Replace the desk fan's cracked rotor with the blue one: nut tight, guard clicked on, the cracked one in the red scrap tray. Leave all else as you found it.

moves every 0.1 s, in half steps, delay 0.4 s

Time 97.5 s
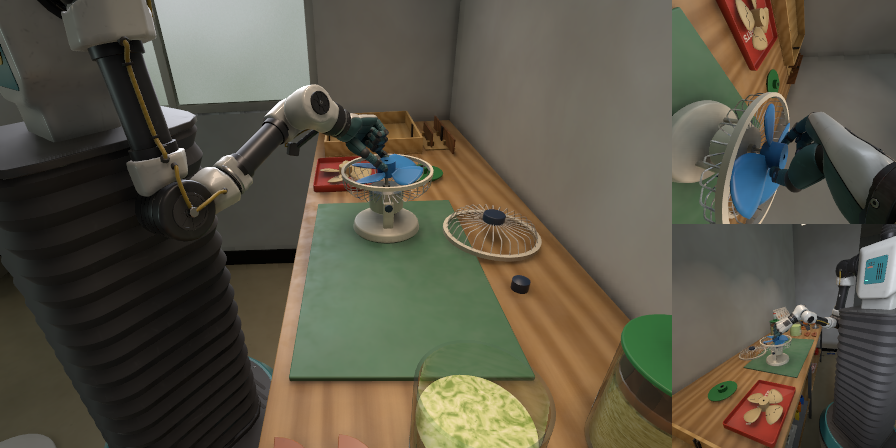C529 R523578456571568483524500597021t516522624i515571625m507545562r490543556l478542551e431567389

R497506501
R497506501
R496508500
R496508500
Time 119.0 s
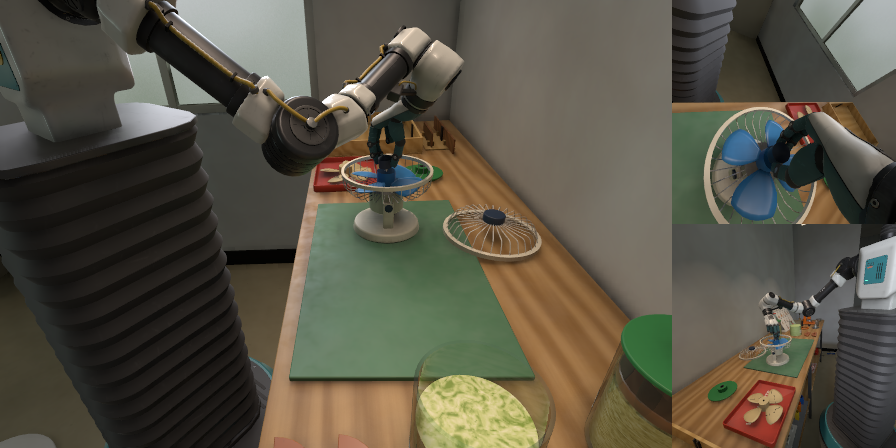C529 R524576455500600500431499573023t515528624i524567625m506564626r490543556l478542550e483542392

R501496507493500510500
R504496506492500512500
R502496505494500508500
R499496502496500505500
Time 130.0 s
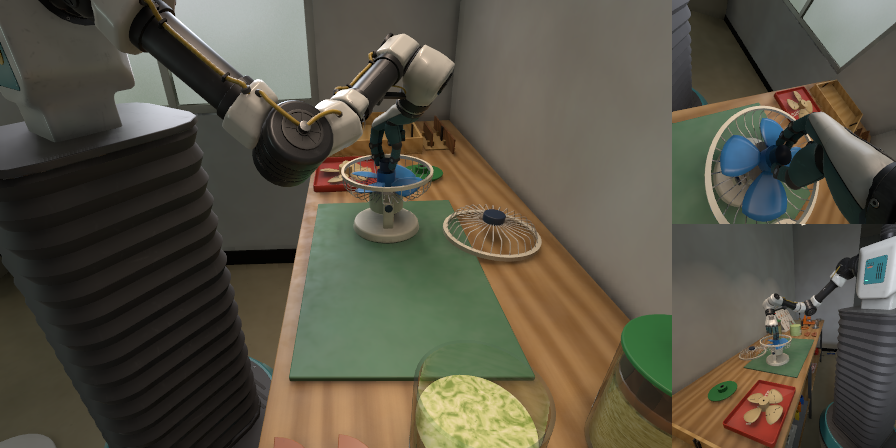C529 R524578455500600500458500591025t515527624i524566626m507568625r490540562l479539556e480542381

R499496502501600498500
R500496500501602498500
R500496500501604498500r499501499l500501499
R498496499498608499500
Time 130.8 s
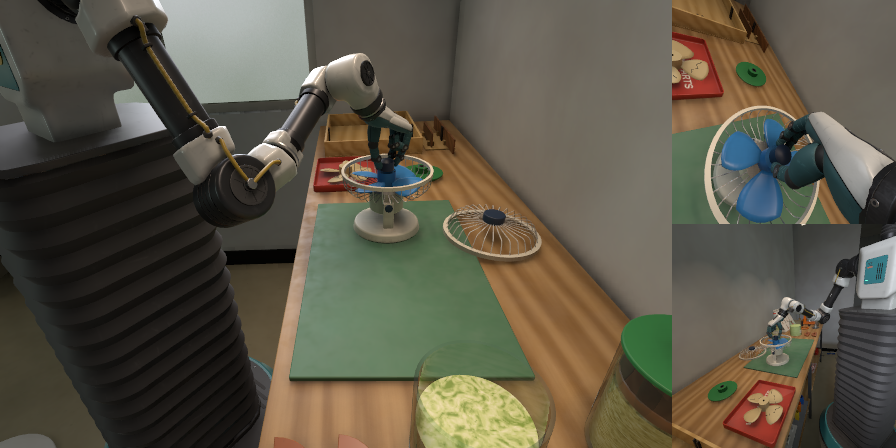C529 R524578456500600501585500552025t516528624i524566626m507568625r490541557l479541552e455560386

R497496497498568499500
R497496497498550499500
R495496496498532499500
R495496496498514499500
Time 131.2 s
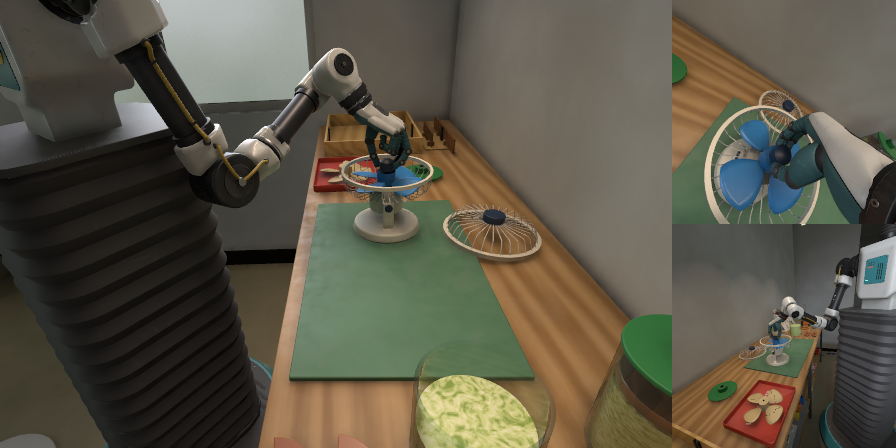C529 R524578456500600501597500477025t516528624i524566626m507568625r490542556l478542551e445564413

hold
R497496497500500500500
hold
R497496501500500500500
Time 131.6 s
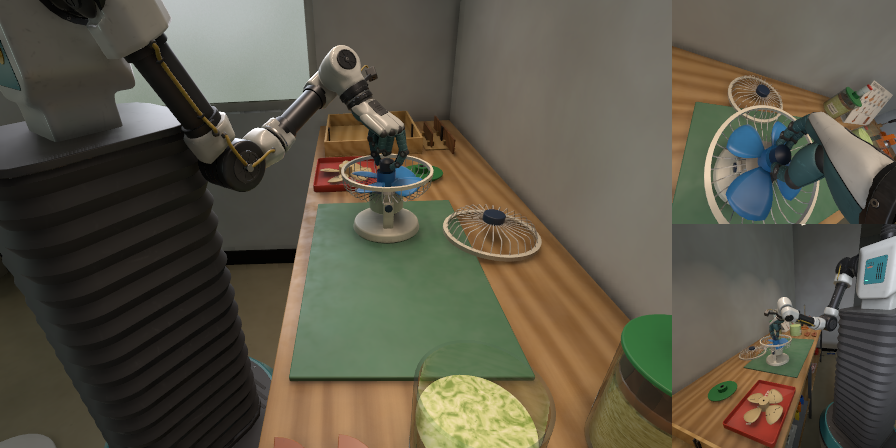C529 R524578456501600501581500441024t516528624i524566626m507568625r490542556l478542551e447562423

hold
R496496498t499511497m499493498r500501500
hold
Rm500494498
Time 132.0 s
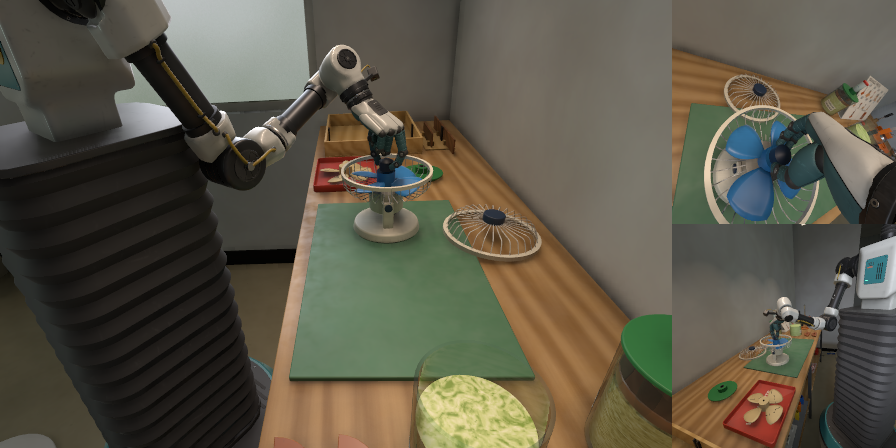C529 R524578456501600501579500439025t516528624i524566626m507568625r490542556l478542551e447562424

R496496498500496500500t500505499i500496499m500497499
R497496497500494500500t500499500i500501500m501500500r500499500
R498496495500482500500t500497500i500502500m500502500
R497496497498466499500t500495500i499503500m500504500
R499498497498438499500t499493500i499506499m500506499r500499502l500499501
R501498498500410500500i499506499m500504500r500497503l501497503
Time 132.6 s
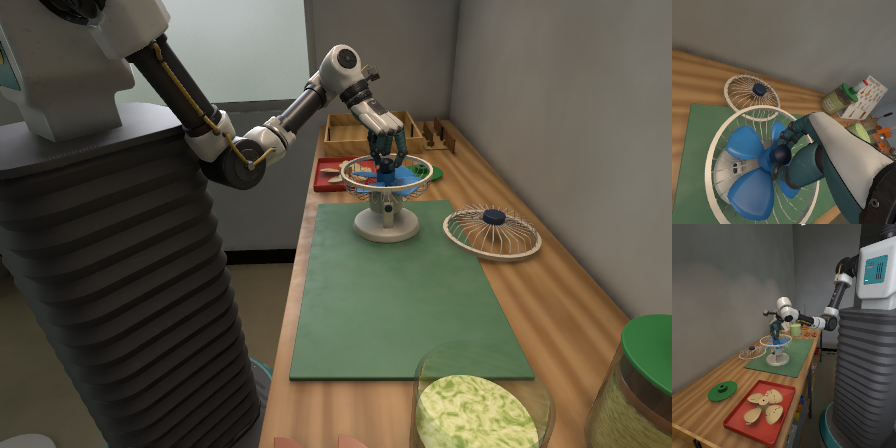C529 R524578456501600501579500439025t516528624i524567626m506568625r490543556l478542551e447562424

R502496496500392500500m500501500r500499506l500498505
R501496498501388498500i500501500l500499503
R500496500501388498500r500499503l500500502
R497496501500392500500i501499500r500500502l501500502
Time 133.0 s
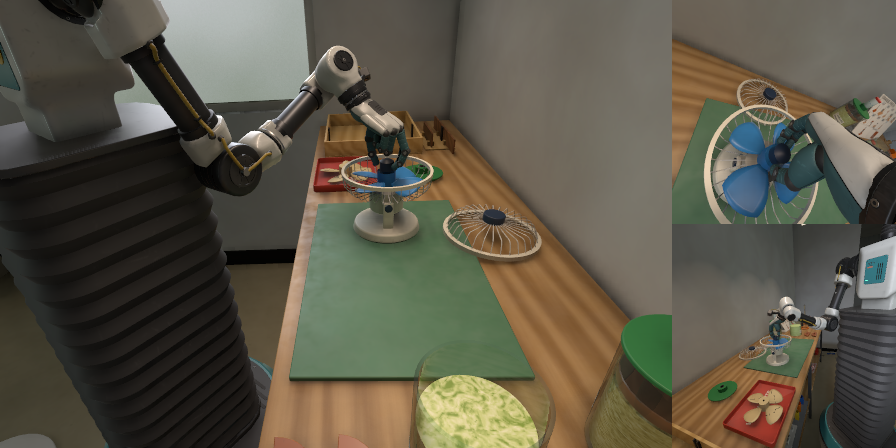C529 R523578456500600500592500460034t516523624i524572626m506573625r490542557l478541551e445563418

R497494503500394500500r500500502
R497494503502396501500i500499500r500500502
R497494501502398501500r500500502l500500502
R499496502502400501500
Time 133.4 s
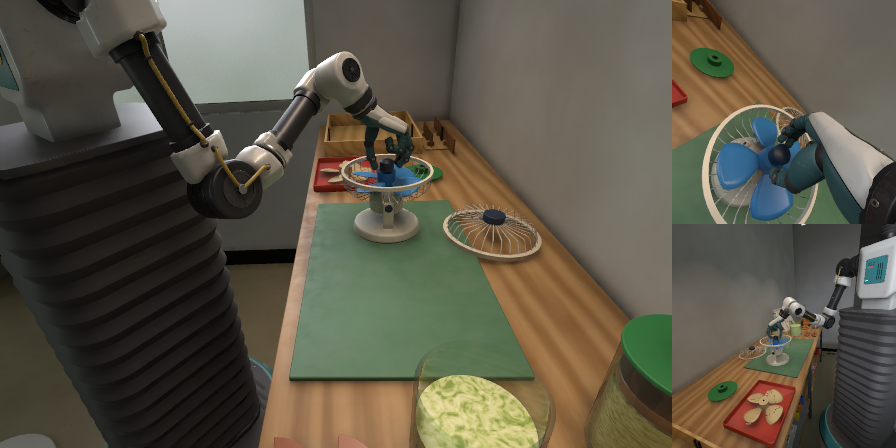C529 R524578455501600499593500536040t515520624i523575625m507574625r490540562l478539556e451563393

R501496503502402501500
R501494503502402501500l500500501
R499494502502404501500
R498494504501410503500
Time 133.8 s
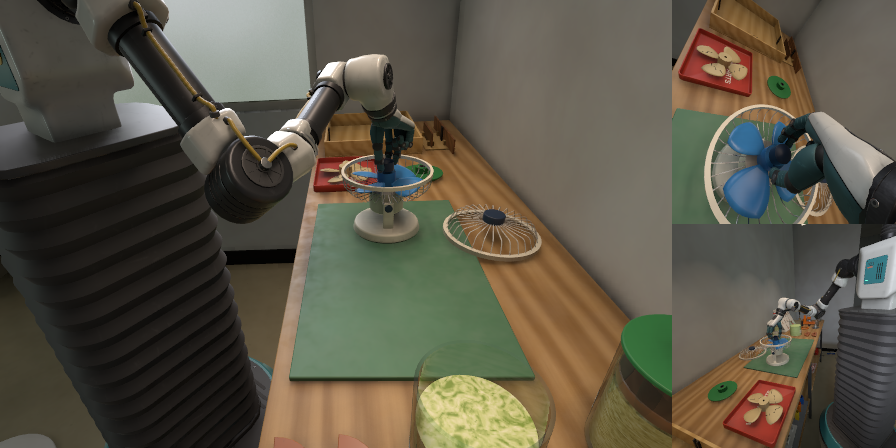C529 R524578455501600499543501590040t515520624i524574625m507574625r490540565l479539558e468548371

R498496504499424502500
R497496501500442500500
R498496499500458500500
R498496499500476500500
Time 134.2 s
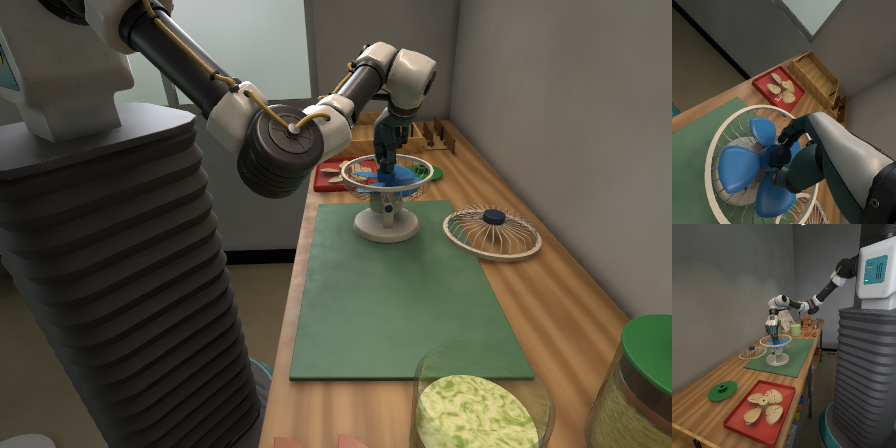C529 R524578455501600500474500597040t515520624i524574625m507574625r490540566l479539560e479541376

hold
hold
Rt500502500i500499500m500498500
Rt500504500i500496500m500495500
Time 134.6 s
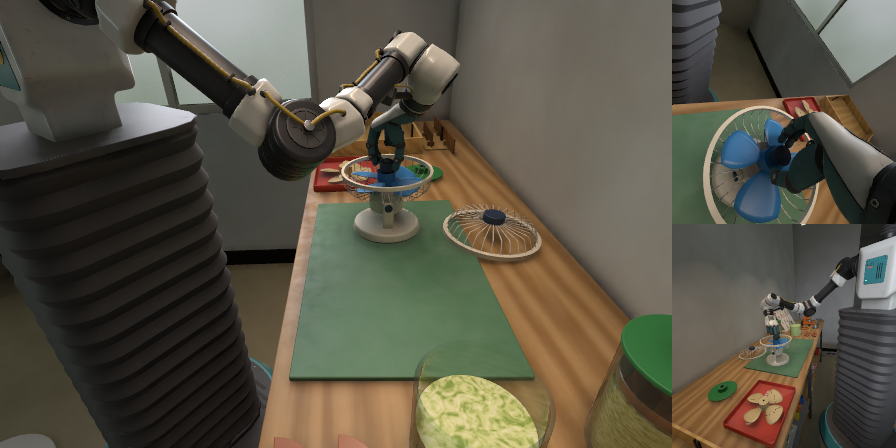C529 R524578456500600500435500576040t515520624i524574625m507574625r490540566l479539560e482542390

R497496501500502500500
Rt500504500i500496500m500495500
R498496499500502500500t500503500i500496500m500495500
Rt499503500i500496500m500495500
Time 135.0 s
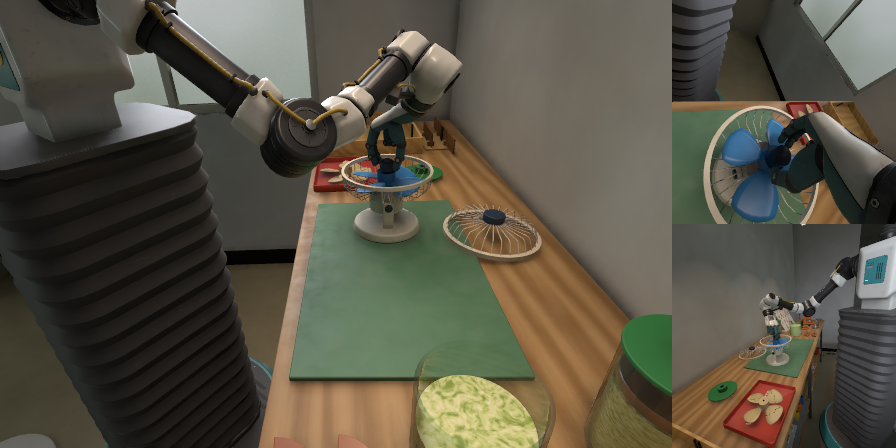C529 R524578455500600500432500573038t515520624i524574625m506573625r490540566l479539560e482542392

R497496501500504500500t499504500i500496500m499500500
R497498501498508499500t500499500i500496500m500501500
R496498498500522500500t500504499i500499500m500497499
R498498499501542498500t501509498i499497499m500494498r500500497l501500497
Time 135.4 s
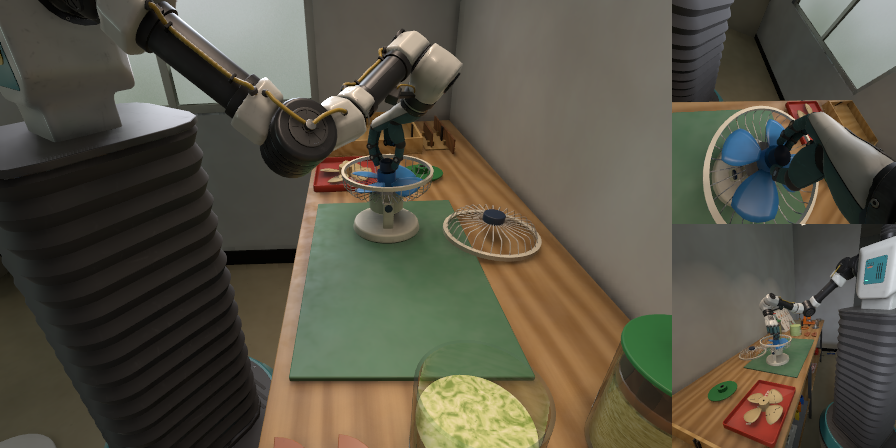C529 R524577456500600500433500574029t516524624i524568625m507568625r490540566l479539560e482542391

R498496499501570498500t501507499i499499500m500496499
R498496499500592500500t501507498i499497499m500495498r500500497
R498496499500598500500t501508498i500496499m500494498r500500497l500500497
R497498501501598498500t501509498i499495498m500493498
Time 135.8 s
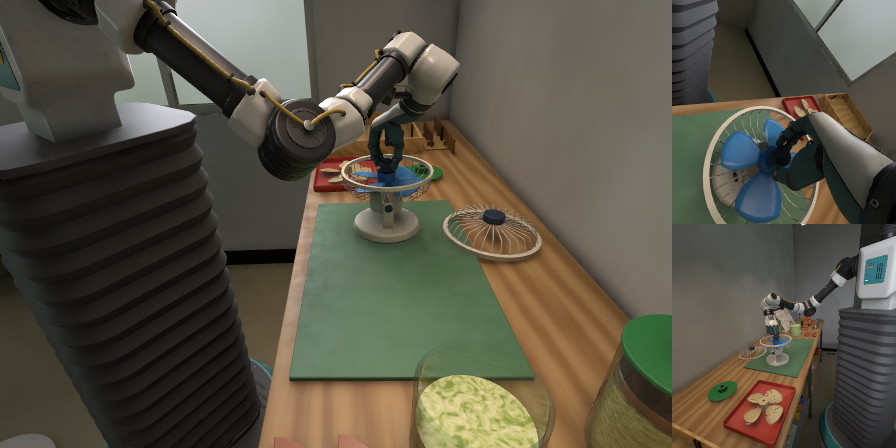C529 R524578456500600500442500581027t515525624i524567625m506567625r490540566l479539560e482542389

R497498501501596498500t501510498i499494498m499492497r500500497
R497496501502596501500t501512497i499494498m499491497r500500497l501501498
R497496501500600500500l501501498
R497496501501604498500r499501498l500501498
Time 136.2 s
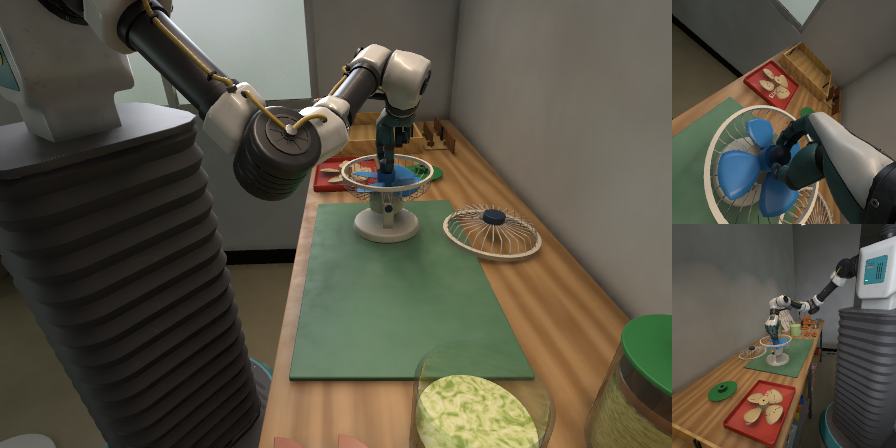C529 R524578455500600499502501600026t516527624i524567625m507568625r491540561l479539555e477541372

R497496501499606497500
R497496501498608499500
R497496501497610501500t500511497m500492497r500501499l500501499
R497498501497610501500
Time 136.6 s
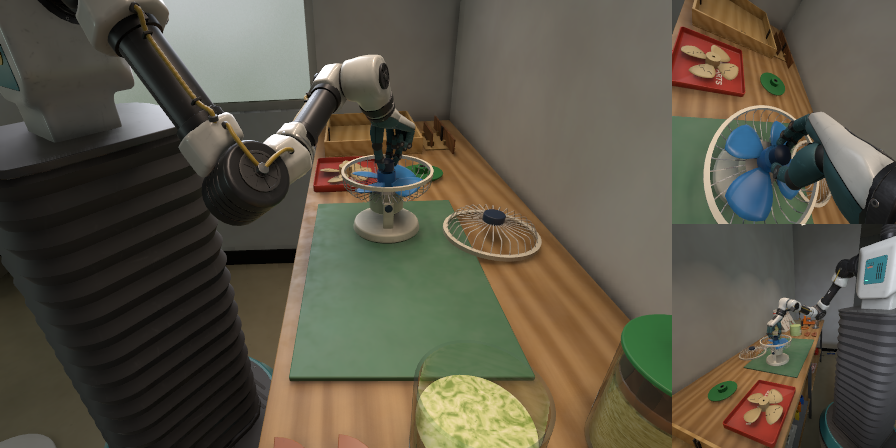C529 R524578456500600500567500574025t516527624i524567625m506567625r491540558l479540553e465552374

R496496500498604499500
R496496500498588499500r500501499
R496496500498568499500
R496496500499550502500t499510498m500493498r500502499
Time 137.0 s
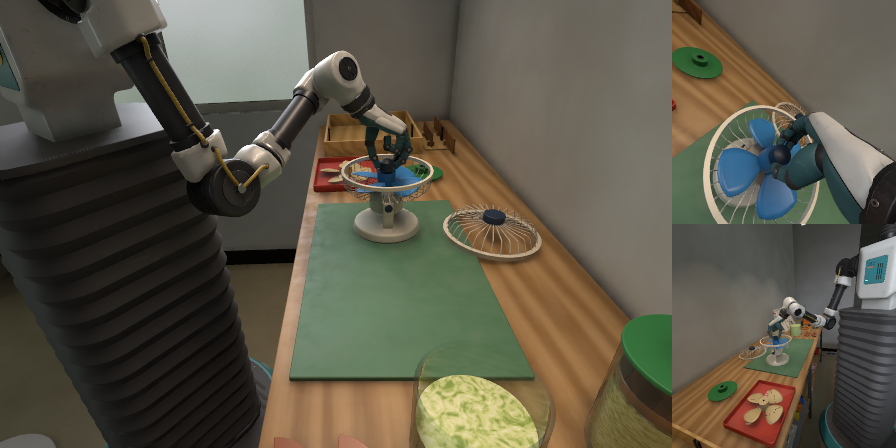C529 R524578456500600501599500515025t516527624i524567625m506567625r490541557l478541552e448565401

R496496498499534502500t499507498i499495499m500494498
Rt499509498m500493498
R496496500500504500500t499511498i499494499
Rt499512497
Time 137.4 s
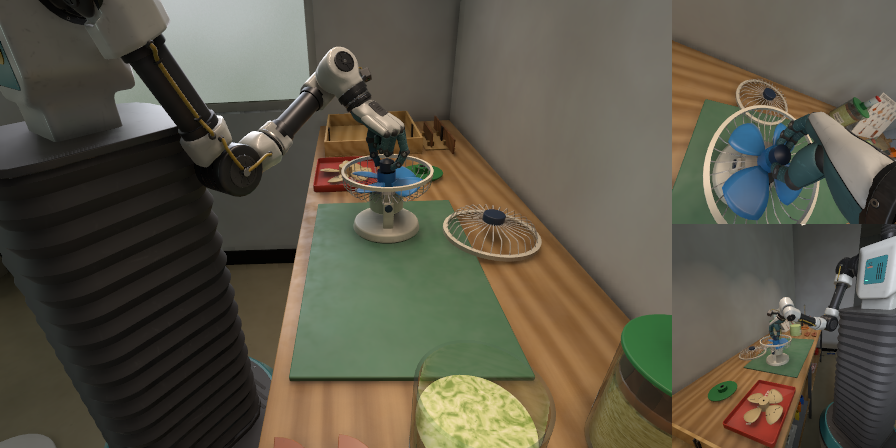C529 R524578456501600500586499449025t516527624i524567625m506567625r490542556l478541551e446563420

Rm499492497
Rt500510498m499493498
Rt500504499i500498499m500497499
R496496498499494502500t500499500i500501500m501501500
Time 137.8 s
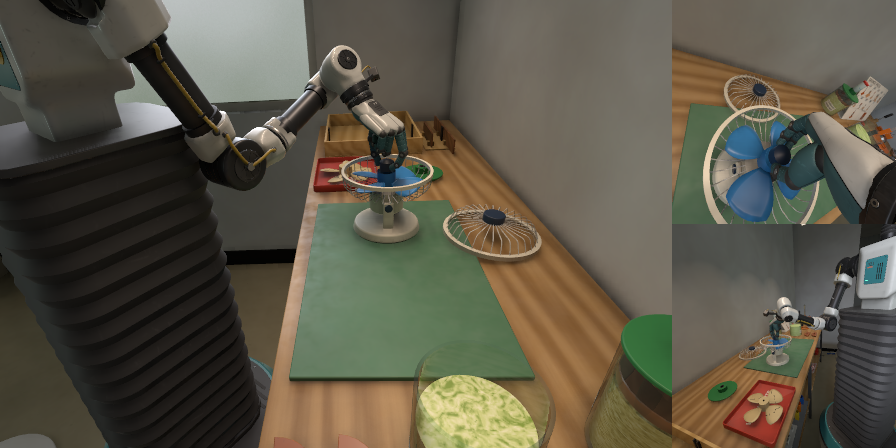C529 R524578456501600500579500439025t516527624i524567625m507567625r490543556l478541551e447562423

R496496498499480502500t500497500i500503500m501503500
R496498498500462500500t500495500i500504500m500505500
R498498499500432500500t499493500i500506500m500507500r500498504l500499502
R498496499500406500500t499495500i500504500m499505500l500498505
R498496499500392500500m500502500r500498507
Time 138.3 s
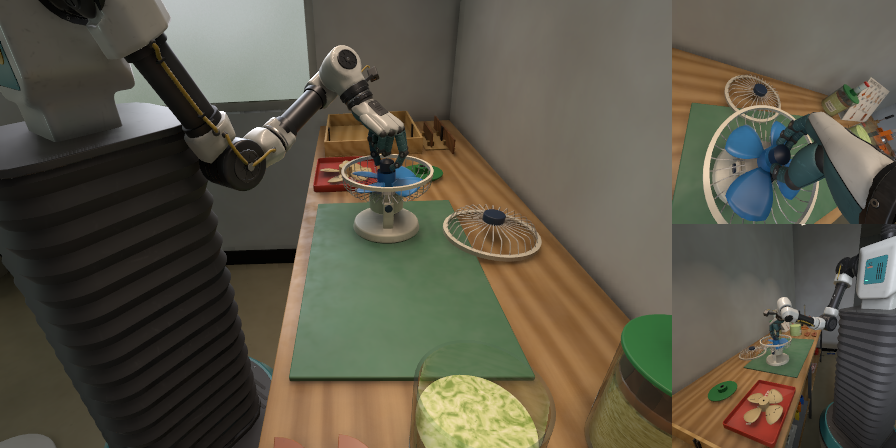C529 R524578456500600500581500442028t516526624i524568625m507568626r490543556l478541551e447562423

R498496499501388498500
R500496500501390498500l501500502
R499496502500392500500r500500502
R497496503502394501500r500500502l500500502
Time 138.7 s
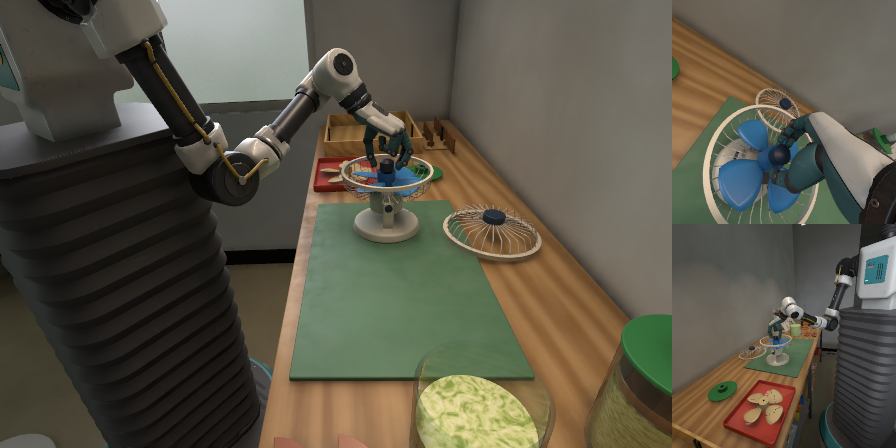C529 R524578456500600500600500491040t515519624i524574625m506575626r490541559l478540555e445565412

R497496503502398501500l500500502
R497496501502400501500r500500502
R499496502501402503500
R501496503499404502500
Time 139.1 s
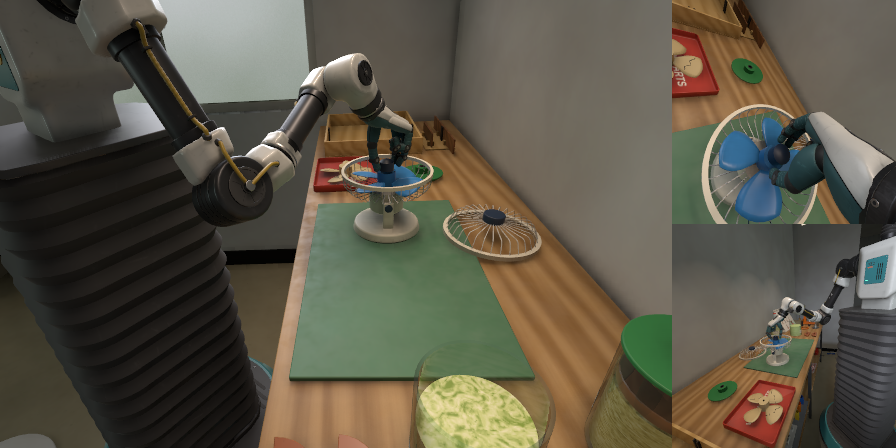C529 R524578455501600499576500565041t515519624i524574625m507575626r490541564l479539557e456560385

R501496503500404500500
R501494503502404501500
R499494502502414501500
R499496502500426500500
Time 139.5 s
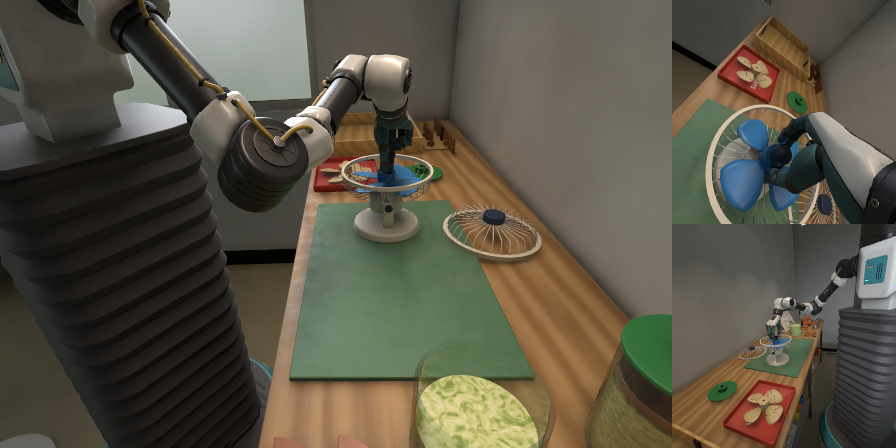C529 R524578455501600499514501599041t515519624i524574625m507575626r490541566l479539559e473544369

R497498501500444500500
R497496501500462500500
R497496501500480500500
hold
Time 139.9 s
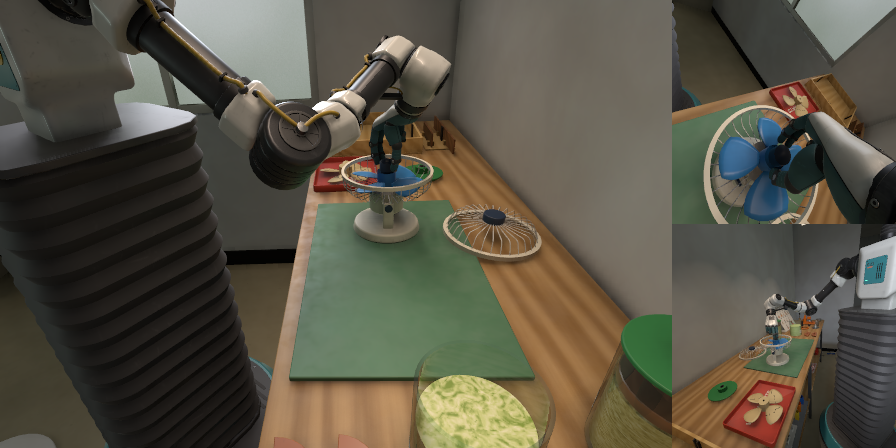C529 R524578455501600500452500588041t515519624i524574625m507575626r490541566l479539559e480542381

hold
hold
hold
Rt500505500i500495500m500494500
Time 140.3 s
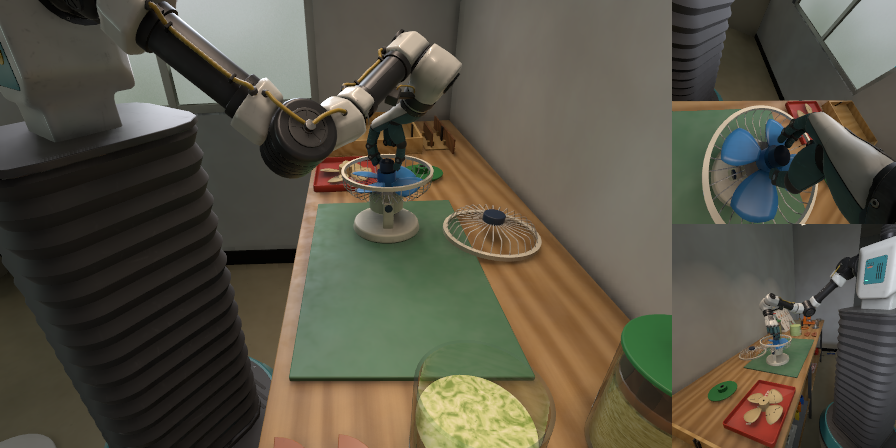C529 R524578456500600501432500573041t515519624i524574625m507575626r490541566l479539559e482542391

hold
R498496499498502499500i500495500m500494499
Rt500504500i500495500m500494499
R496496500500502500500i500495500m500495500
Rt500503500i500498500m499500500
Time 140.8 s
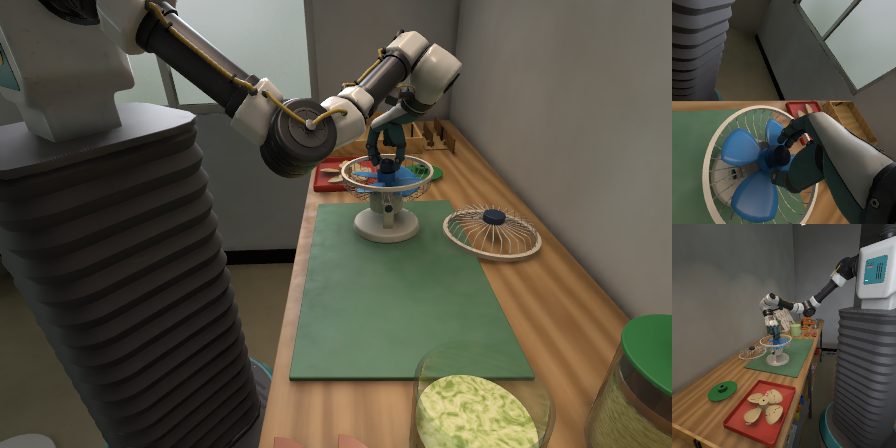C529 R524578456500600501432500573035t515521624i524572625m507572626r490541566l479539559e482543392

R498498499500502500500m499499499r500500499
R498498499500506500500t501509498i499497499m500496498r500500497l500500499
R498498499500522500500t501512497i499495498m500494498l501500497
R498496499500542500500t501509498m500496499r500500497
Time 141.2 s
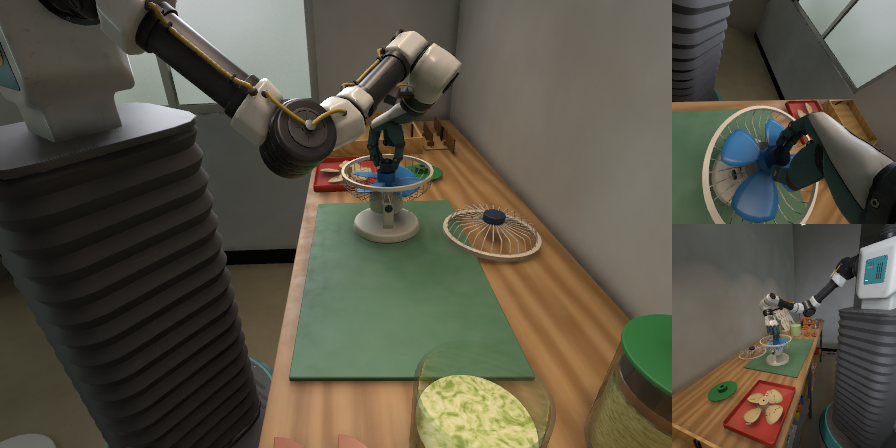C529 R524578456500600500433500574028t515524624i524566626m507567626r490541566l479539559e482543391

R498496499500570500500t501509498i499494499m500495499r500500497l501501497
R496498498500592500500t501509498m500494498
R496496498501598498500t501511498i499493499m500493498r500500497l500500498
R496498500501598498500t502512497i499492498l500500498
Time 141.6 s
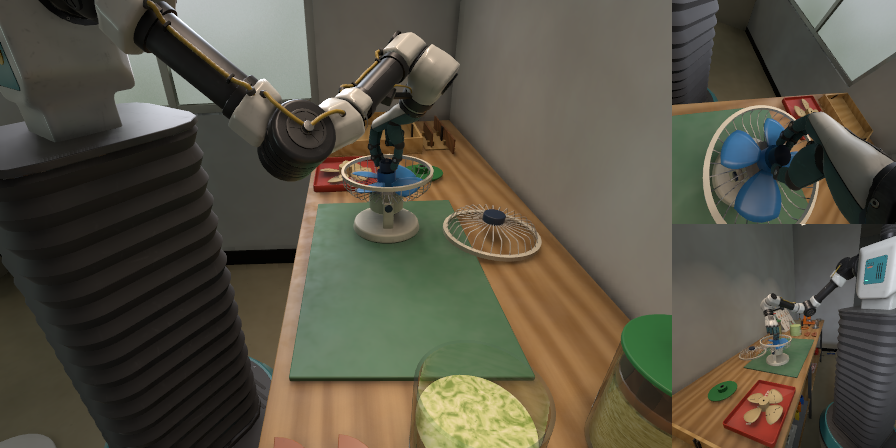C529 R524578456500600500442500581026t515526624i524567625m506567625r490541564l479539557e481542389

R497498501503596499500t503512497m499492497r499500497l500500498
R497498501502600501500l500501498
R497498501500600500500r500501498l500501498
R497498501498604499500r500501498
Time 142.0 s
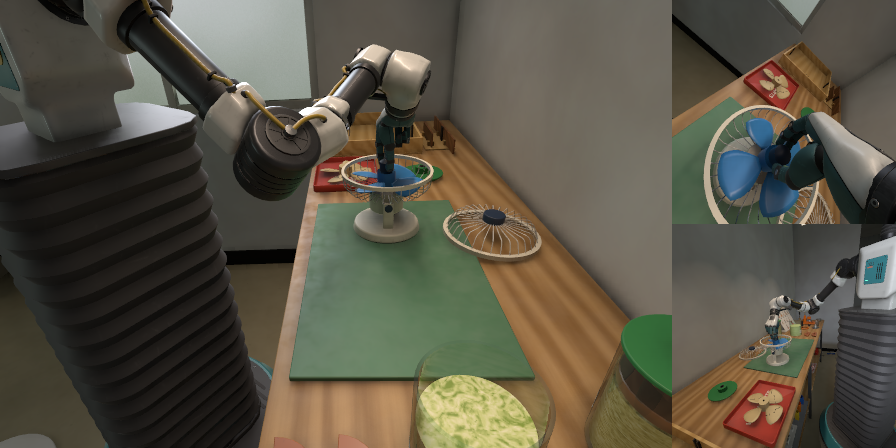C529 R524578455500600499502501600025t514527624i524567626m507567625r491541560l479540554e477541372

R497498501498606499500
R497498501498608499500
R497498501497610501500r500502499l500501499
R496498500497610501500
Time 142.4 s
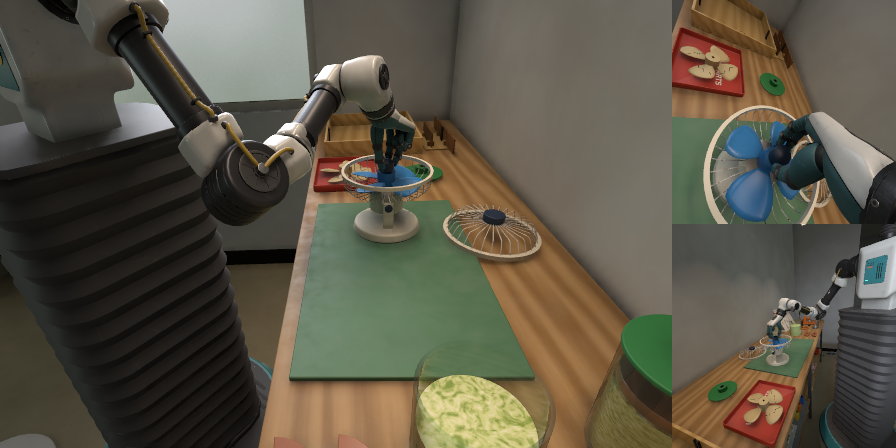C529 R524578456500600501567499574025t515527624i524566625m506567625r490541557l478541552e465552373

R496498500497604501500
R496496500497588501500
R496496500497570501500t501511497m500494498
R496496500498552499500t501508498i498494498m501495498
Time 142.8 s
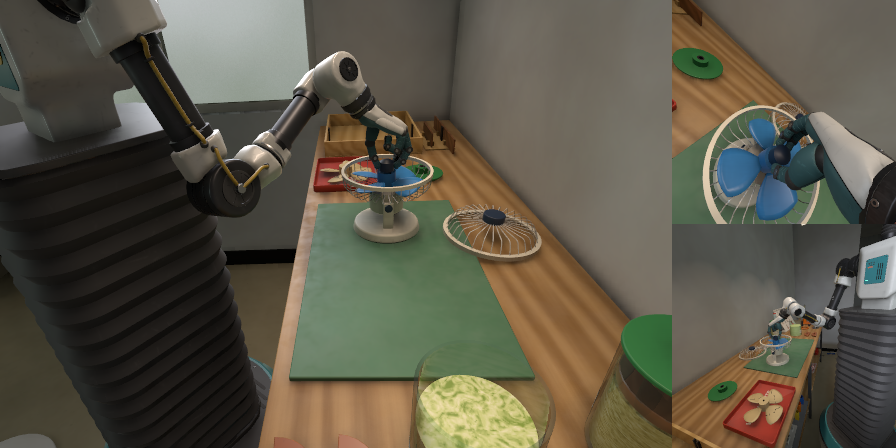C529 R524578456500600502600500505025t515527624i524566625m506566625r490542556l478542551e448565400

R496496500498534499500
Rm500496499
Rt501510498i499494499
hold
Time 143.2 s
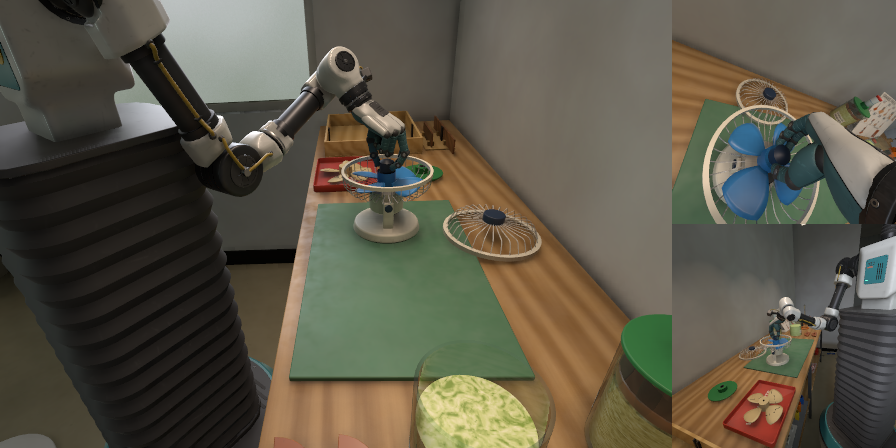C529 R524578456500600501586500448025t515526624i524566625m506566625r490543556l478542551e446563420

Rt501511497i499493498m500494498
Rt501510498i499493498m500495498
Rt500504499i499497499m500498499
R496496500500496500500t500499500i500501500m500501500
R496496500500482500500t500497500i500503500m500503500
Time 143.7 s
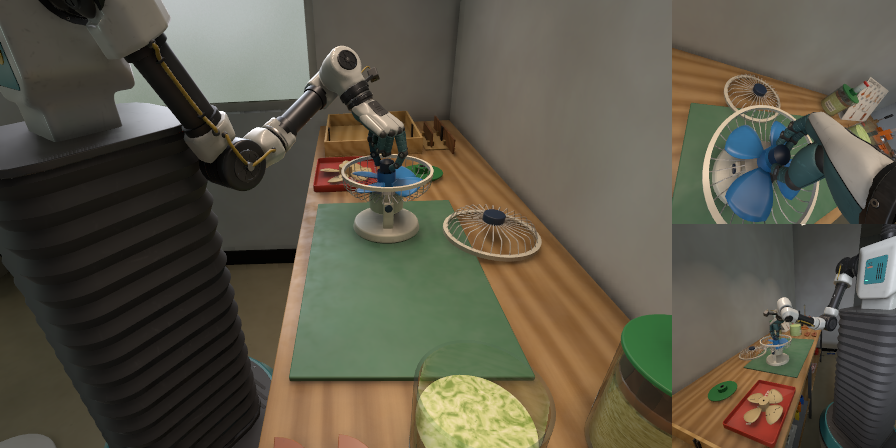C529 R524578456501600500580499440025t515526624i524567626m506566625r490543556l478542551e447562423

R496498498500462500500t500495500i500505500m500505500
R498498499500434500500t500493500i500507500m500507500r500498504l500498503
R498496499500408500500t500496500i500505500r500499504
R499496497500392500500i500502500m500503500r500498507l501498506
R499496497501390498500l500500504
R500496500501390498500r500499505l500500502
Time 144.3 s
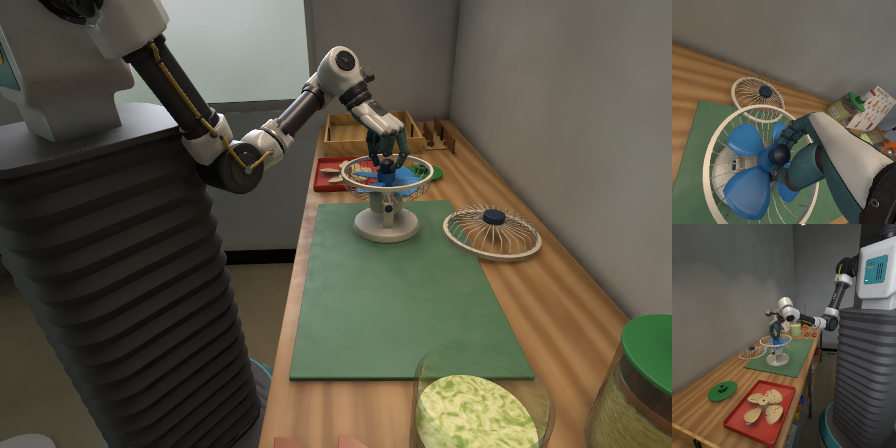C529 R524578456500600500587500451031t515524624i524570625m506570625r490543556l478542551e446563420

R499496502502394501500r500500502l500500502
R498496504502394501500r500500502
R497496503502396501500
R497494501500400500500l500500501
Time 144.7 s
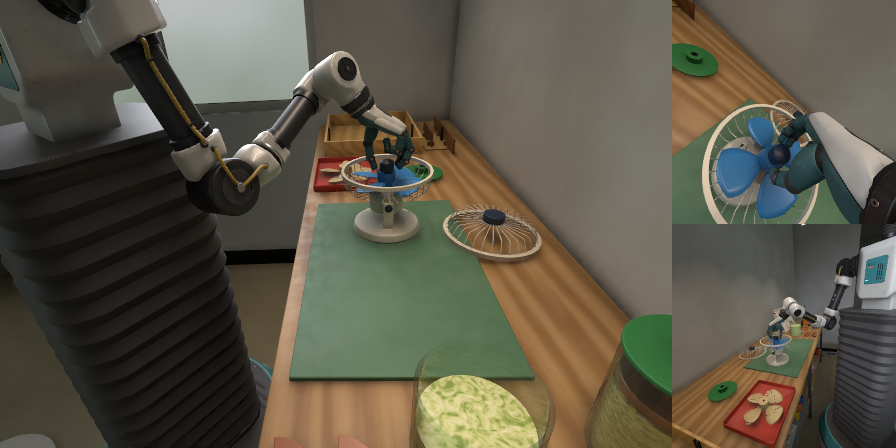C529 R524578455501600499598500522040t515519624i524575625m506575625r490541563l478540556e449564399

R499494502499402502500
R501496503501404503500l501500501
R501496503502404501500
R502496501502404501500
